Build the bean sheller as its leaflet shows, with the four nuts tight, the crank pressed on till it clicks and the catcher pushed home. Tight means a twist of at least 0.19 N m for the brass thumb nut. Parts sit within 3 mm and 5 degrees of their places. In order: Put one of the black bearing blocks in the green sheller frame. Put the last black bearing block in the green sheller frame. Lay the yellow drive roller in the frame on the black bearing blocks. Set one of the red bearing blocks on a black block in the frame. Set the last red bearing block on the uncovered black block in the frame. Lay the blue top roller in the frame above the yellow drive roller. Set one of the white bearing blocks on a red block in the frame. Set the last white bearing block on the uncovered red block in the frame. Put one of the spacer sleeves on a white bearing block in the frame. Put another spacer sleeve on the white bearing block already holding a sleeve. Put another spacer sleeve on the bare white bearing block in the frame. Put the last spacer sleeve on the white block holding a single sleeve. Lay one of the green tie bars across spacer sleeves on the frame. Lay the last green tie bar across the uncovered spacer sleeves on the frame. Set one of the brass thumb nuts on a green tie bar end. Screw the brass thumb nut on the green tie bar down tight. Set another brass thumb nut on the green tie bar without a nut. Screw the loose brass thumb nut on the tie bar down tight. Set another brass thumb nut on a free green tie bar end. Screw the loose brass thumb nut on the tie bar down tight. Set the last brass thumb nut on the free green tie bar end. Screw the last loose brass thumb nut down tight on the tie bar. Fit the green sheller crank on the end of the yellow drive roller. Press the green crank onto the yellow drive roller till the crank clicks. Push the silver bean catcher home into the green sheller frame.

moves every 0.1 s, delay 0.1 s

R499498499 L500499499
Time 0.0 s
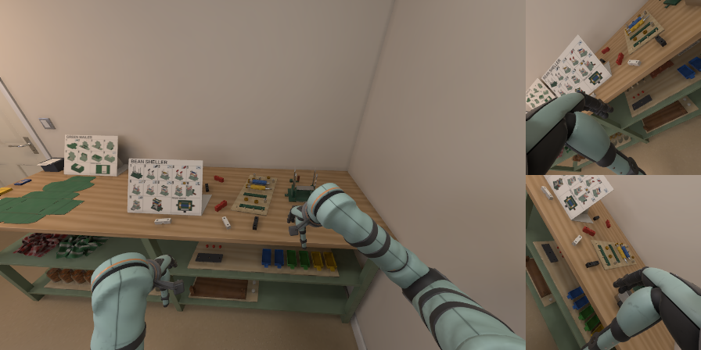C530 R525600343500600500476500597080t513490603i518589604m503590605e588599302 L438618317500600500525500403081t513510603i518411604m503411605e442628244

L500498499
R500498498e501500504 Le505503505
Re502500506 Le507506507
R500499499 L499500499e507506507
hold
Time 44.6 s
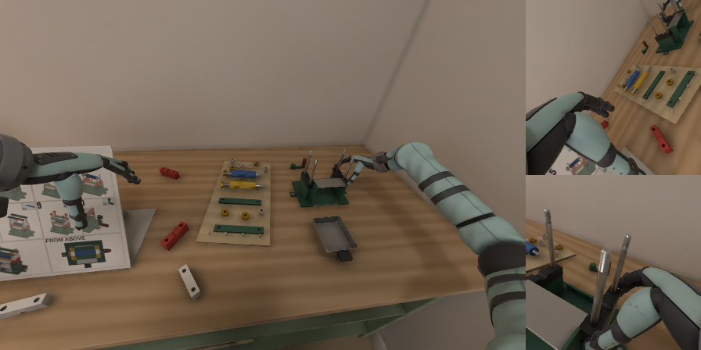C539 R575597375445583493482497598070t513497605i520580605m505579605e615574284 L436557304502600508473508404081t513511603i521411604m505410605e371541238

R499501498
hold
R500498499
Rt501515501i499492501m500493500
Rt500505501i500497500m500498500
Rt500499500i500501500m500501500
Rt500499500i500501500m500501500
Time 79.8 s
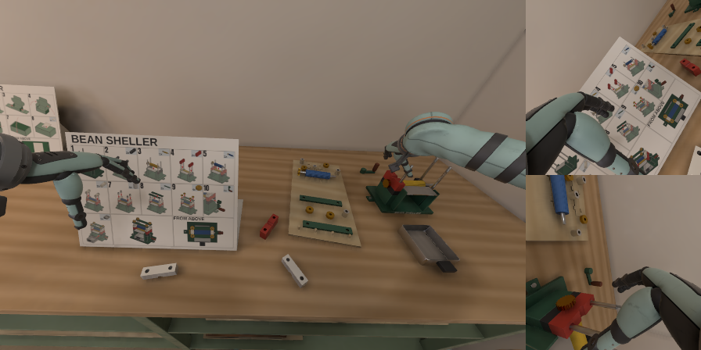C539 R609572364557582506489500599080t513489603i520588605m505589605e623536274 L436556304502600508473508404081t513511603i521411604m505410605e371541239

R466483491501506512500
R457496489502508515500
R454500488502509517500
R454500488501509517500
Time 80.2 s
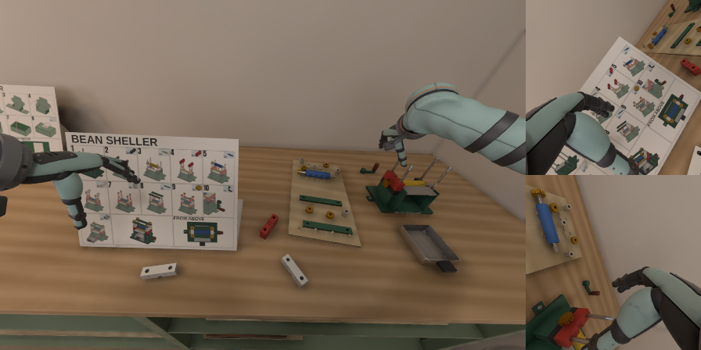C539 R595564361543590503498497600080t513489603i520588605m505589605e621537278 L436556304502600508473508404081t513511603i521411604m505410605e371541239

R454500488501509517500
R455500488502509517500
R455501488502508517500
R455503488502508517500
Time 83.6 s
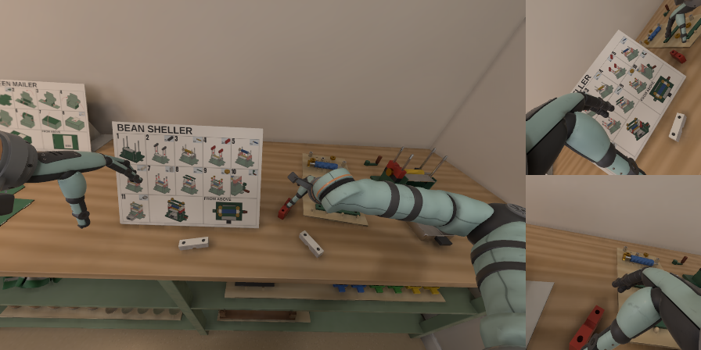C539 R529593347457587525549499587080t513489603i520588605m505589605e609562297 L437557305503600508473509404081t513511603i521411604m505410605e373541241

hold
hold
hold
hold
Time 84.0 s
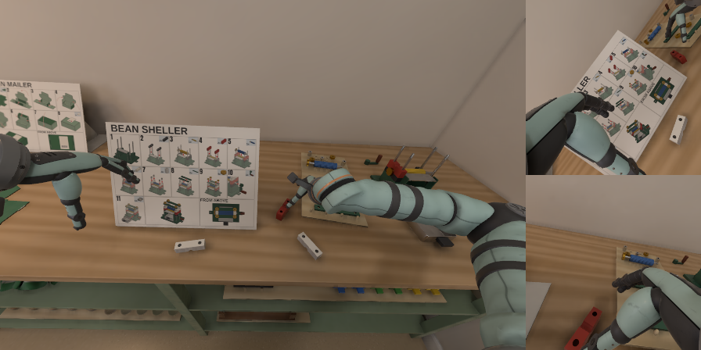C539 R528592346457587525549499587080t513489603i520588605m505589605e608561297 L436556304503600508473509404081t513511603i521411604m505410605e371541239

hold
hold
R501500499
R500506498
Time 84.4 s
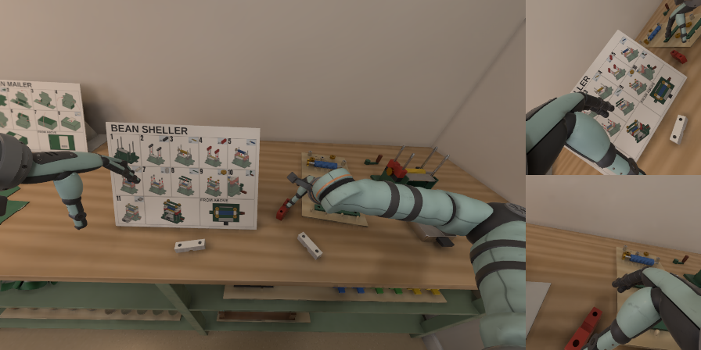C539 R528593346457587525549499587080t513489603i520588605m505589605e608561296 L436556304503600508473508404081t513511603i521411604m505410605e371541238

R500514497
R500518498
R500518499
R500510499
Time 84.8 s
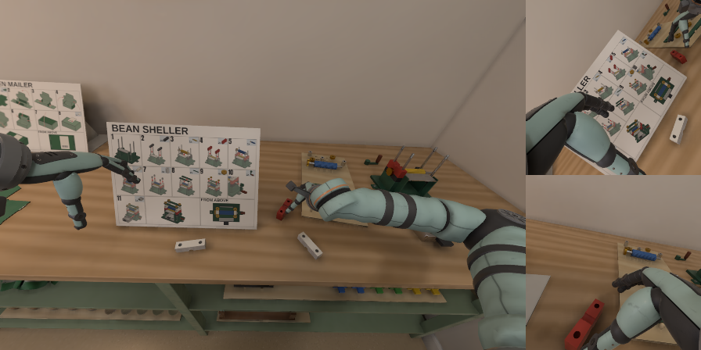C539 R528600346457587525549499587080t513489603i520588605m505589605e608565296 L436556304503600508473508404081t513511603i521411604m505410605e371541239

hold
hold
hold
hold
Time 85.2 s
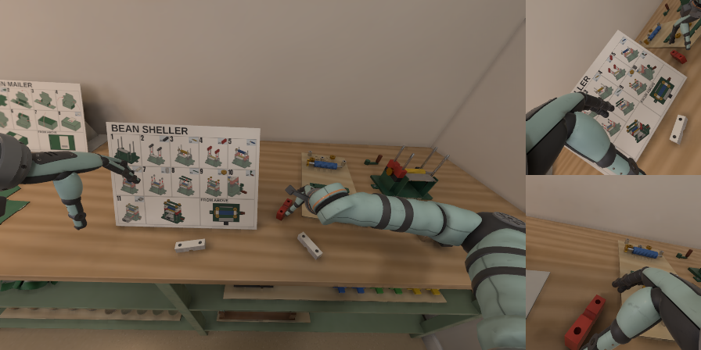C539 R528602346457587525549499587080t513489603i520588605m505589605e608567295 L436556304503600508473508404081t513511603i521411604m505410605e371541238

R495509502
R490519504
R489520505500501501500
R491516504
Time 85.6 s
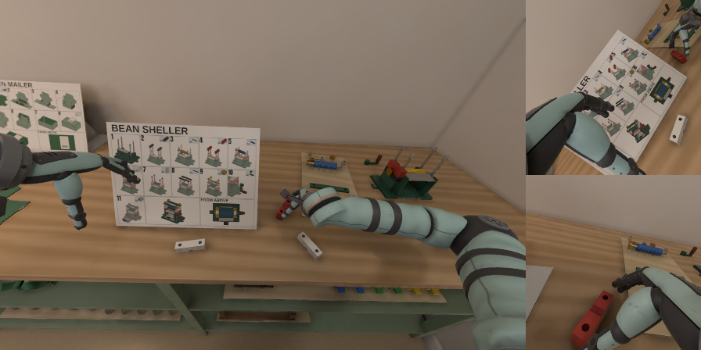C539 R525607347457587525549499587080t513489603i520588605m505589605e606570296 L436556304503600508473508404081t513511603i521411604m505410605e371541239

R495508501500500500500
hold
hold
hold
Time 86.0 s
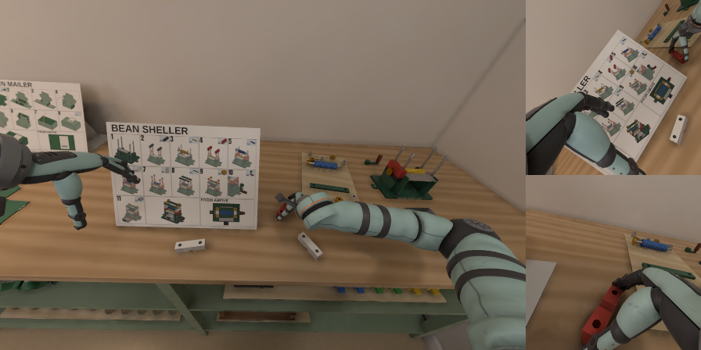C539 R523611348456586525550500587080t513489603i520588605m505589605e603574297 L436556304503600508473508404081t513511603i521411604m505410605e371541238

Rt500507501i500497500m500497500
Rt500510501i500495500m500494500
Ri500495500
Rt500501500i500503499m500494500
R500499499m500494500
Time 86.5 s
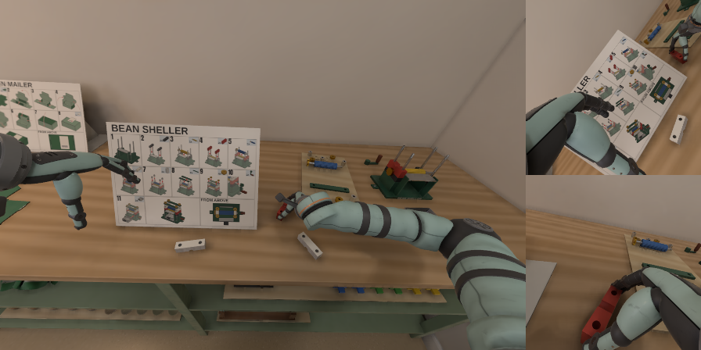C539 R524611348456586525550500587076t513495604i520584606m505585605e603574297 L436556304503600508473508404081t513511603i521411604m505410605e371541238

Rm500495500
Rt500504501m500499500
Rt500514502i500498501m500497501
Rt500522501i500494501m500493500
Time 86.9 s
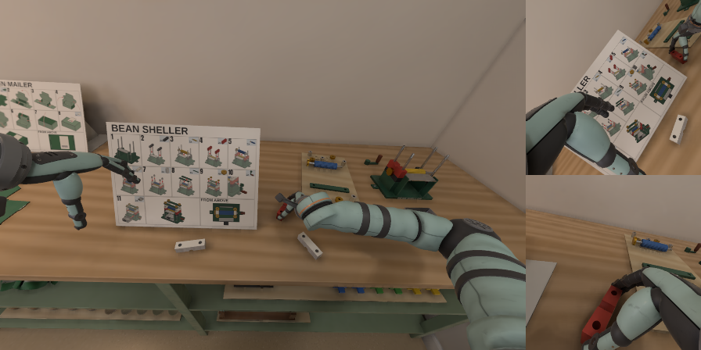C539 R523611348456586525550500587076t513495604i520585606m505581605e603574297 L436556304503600508473508404081t513511603i521411604m505410605e371541238

Rt500525501i500490502m500488500
R500497499t500522500
R500488499m500486499
R501476500
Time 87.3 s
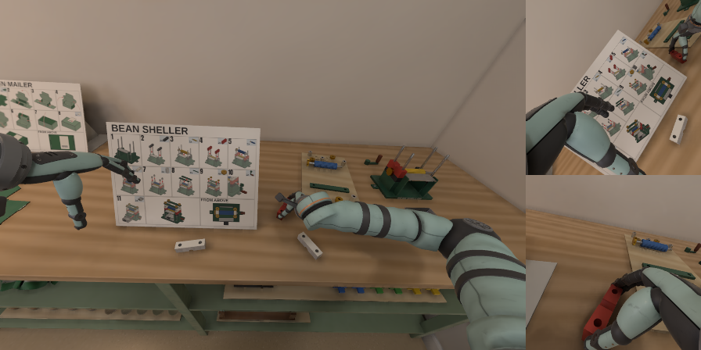C539 R523610348456586525550500587071t513499605i520584606m506583605e603574297 L436556304503600508473508404081t513511603i521411604m505410605e371541238

R503462501500499500500
R506452503500497500500
R514451508500492500500
R522453514500488500500
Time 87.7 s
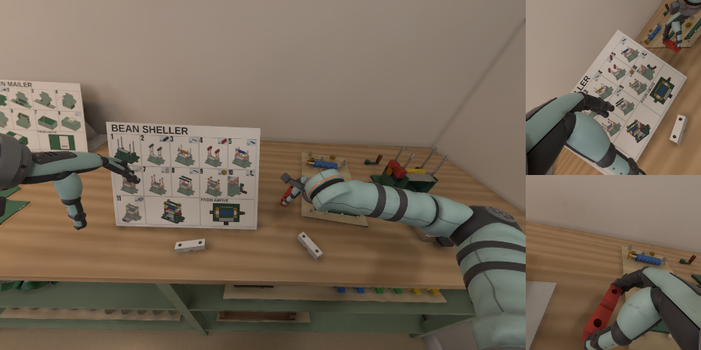C539 R525593349456587523546500589071t513499605i520584606m506582605e605566298 L436556304503600508473508404081t513511603i521411604m505410605e371541238

R527455518500486500500
R530456519500485500500
R532460521500484500500
R535464523500484500500
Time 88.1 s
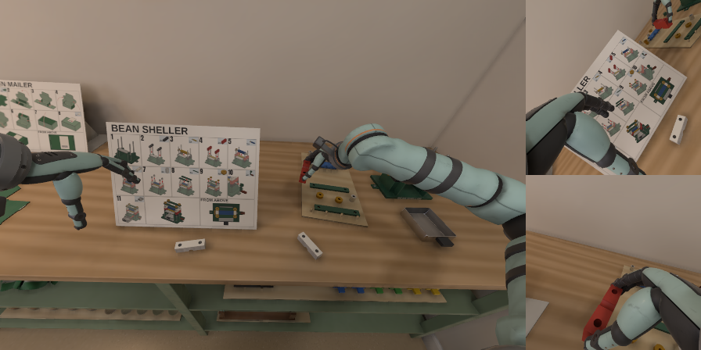C539 R537574357452587513526501597071t513499605i520584606m506582605e614552291 L436556304503600508473508404081t513511603i521411604m505410605e371541238

R539470526501484500500
R541476528501483500500
R543484529501483500500
R544490530501484499500
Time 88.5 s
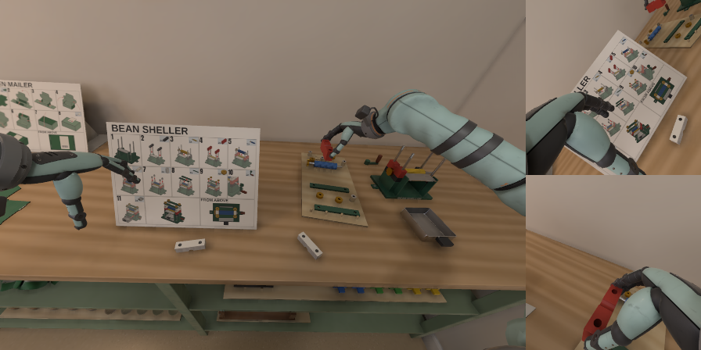C539 R554563369449586500501501600071t513499605i520584606m506582605e617547287 L436556304503600508473508404081t513511603i521411604m505410605e371541239

R545493530501485499500
R544494529501486499500t502521500i499491502
R538495525500487499500
R529497520500489499500
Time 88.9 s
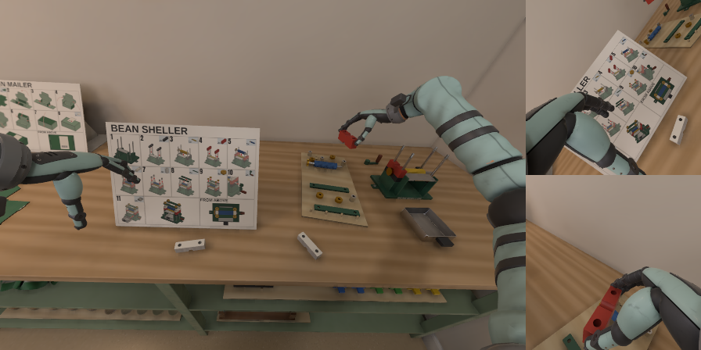C539 R574560382450586489479500598071t513499605i520584606m506582605e610550295 L436556304502600508473508404081t513511603i521411604m505410605e371541238

R515498510
hold
hold
hold
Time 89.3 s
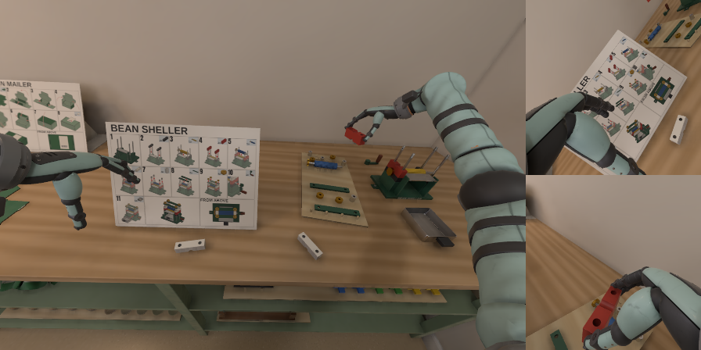C539 R580560386451586486472500596071t514499605i520584606m505582605e602548302 L436556304502600508473508404081t513511603i521411604m505410605e371541238

hold
hold
hold
R498498497
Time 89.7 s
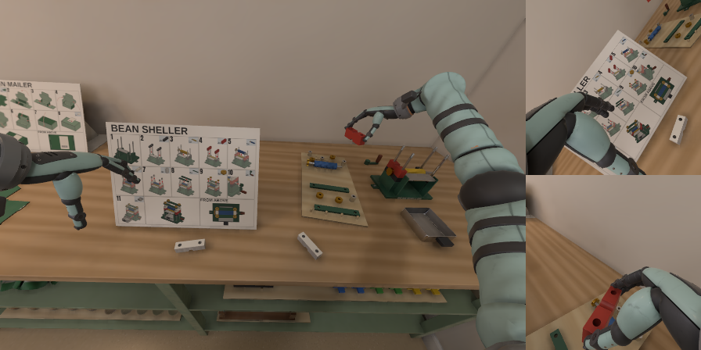C539 R580560386452586486472500596071t514499605i520584606m505582605e602548302 L436556304502600508473508404081t513511603i521411604m505410605e371541238

hold
R499498498500499500500t500521500
hold
hold
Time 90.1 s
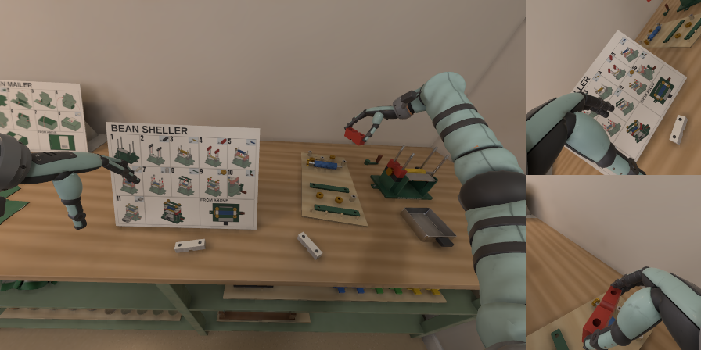C539 R580560386452586485471500596071t514499605i520584606m505582605e602548302 L436556304502600508473508404081t513511603i521411604m505410605e371541238

B501497497
B505487489
B511473478
B515461468
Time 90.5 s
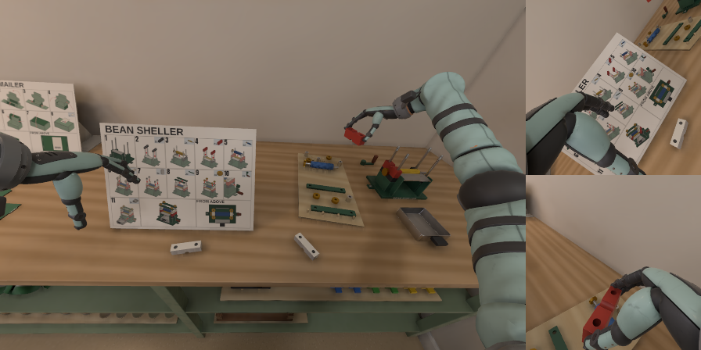C539 R580558386453587486471500596071t513499605i520584606m505582605e602548304 L437557304503600508473509404081t513511603i521411604m505410605e372541238

B518452460
B520446456
B520446456
B518451459
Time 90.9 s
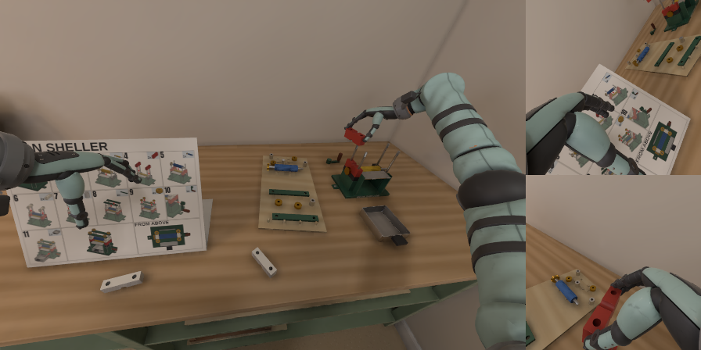C539 R580560386452586485471501596071t513499605i520584606m505582605e597548301 L436556304502600508473508404081t513511603i521411604m505410605e368541234

B515459465
Rt499521500m500486500 B512470475
B507483486
hold
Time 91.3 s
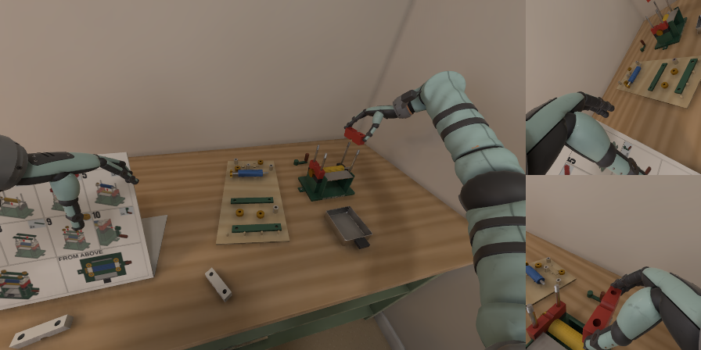C539 R579560385451586485471500596071t513499605i520584606m505582605e599548301 L435556303502600508473508404081t513511603i521411604m505410605e368541235

hold
hold
R501499498
hold
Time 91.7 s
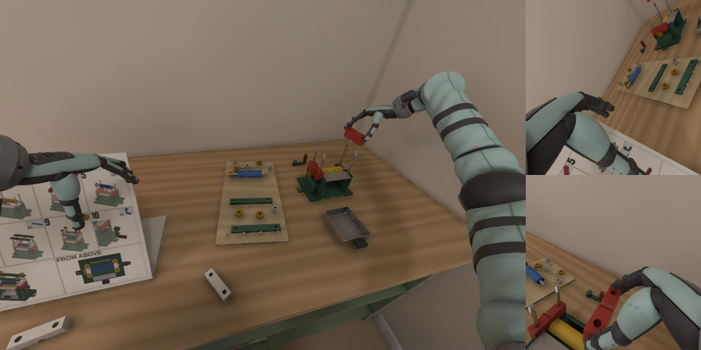C539 R580559386452587485471500596071t512499605i520584606m505582605e603548303 L436556304503600508473509404081t513511603i521411604m505410605e372541238

hold
hold
hold
hold
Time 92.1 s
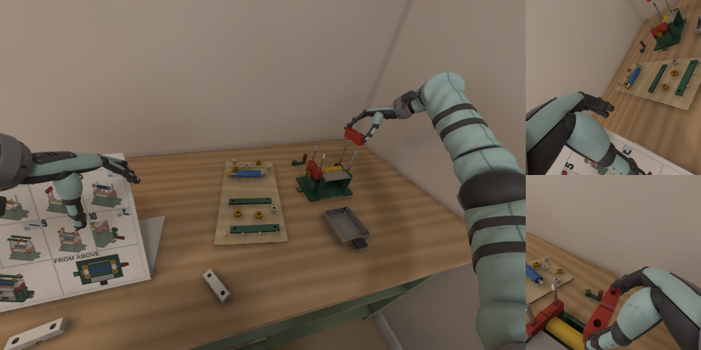C539 R580560386452586485471500596071t512499605i520584606m505582605e601548302 L436556304502600508473508404081t513511603i521411604m505410605e371541238

R499500496
R501503495500501500500
hold
R500499497
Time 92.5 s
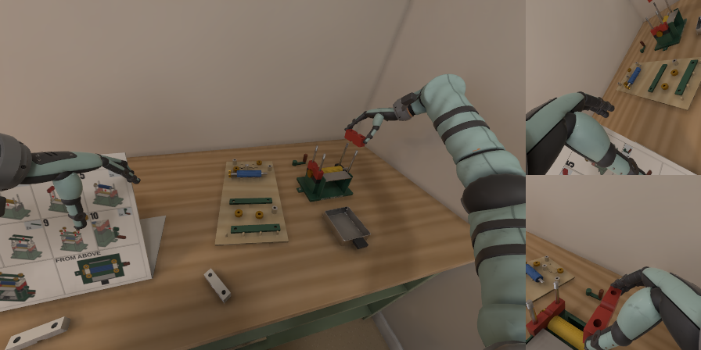C539 R580561385452586486472500596071t512499605i520584606m505582605e603549301 L436556304503600508473508404081t513511603i521411604m505410605e371541238

hold
Rt502521500
hold
hold
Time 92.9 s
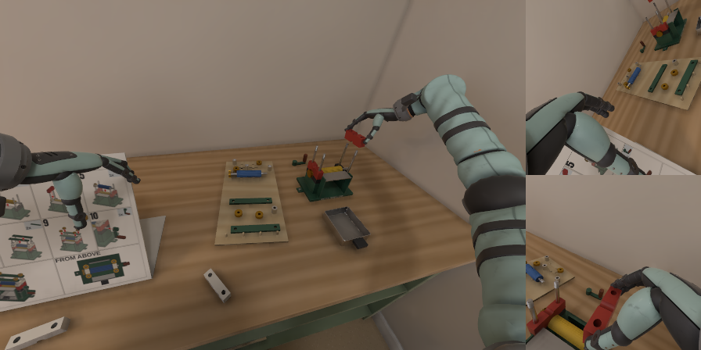C539 R580561385452586486472500596071t513499605i520584606m505582605e604549301 L436556304502600508473508404081t513511603i521411604m505410605e371541238

R500498498
R500497498
R500497498
hold
hold
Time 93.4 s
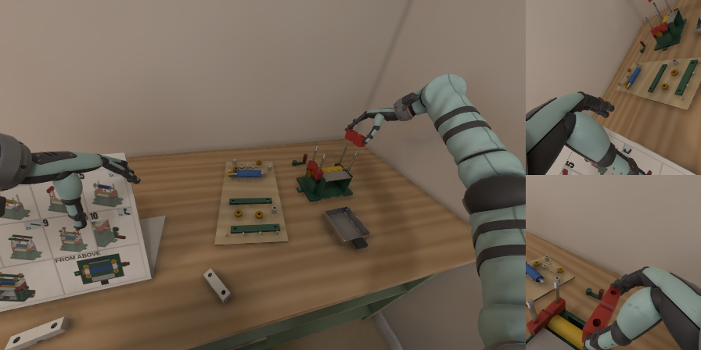C539 R580561385452586486472500596071t513499605i520584606m505582605e604549301 L436556304502600508473508404081t513511603i521411604m505410605e371541238

R502499498502501504500
R503501497504502508500
R502506497503502506500
R501510498
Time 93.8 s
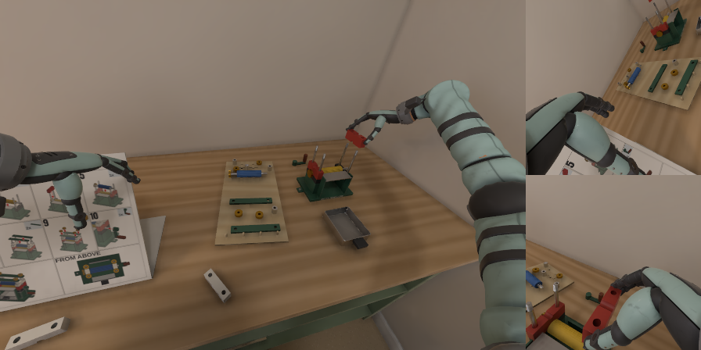C539 R581561385446583489474495596071t513499605i520584606m505582605e606551299 L436556304503600508473508404081t513511603i521411604m505410605e371541238

R499510498
R499507498t500521500
R499503499
hold
